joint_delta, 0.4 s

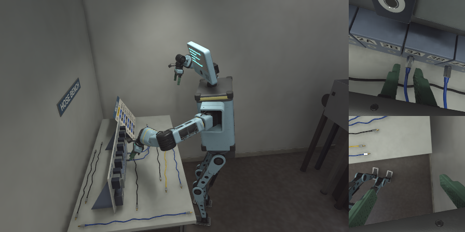R joints 140 73 -98 115 -69 104 -161, 356 -364 429, 14 7 -99, 44 -90 0, 110. L joints 93 53 -109 101 -134 62 -92, 535 350 92, 48 21 -85, 39 -92 -1, 25. Torso joints 507. Base. Camera -14 1429 1085, 19 -85 -49, -98 -22 1

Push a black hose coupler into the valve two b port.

L511519532606523700718500 B500500500
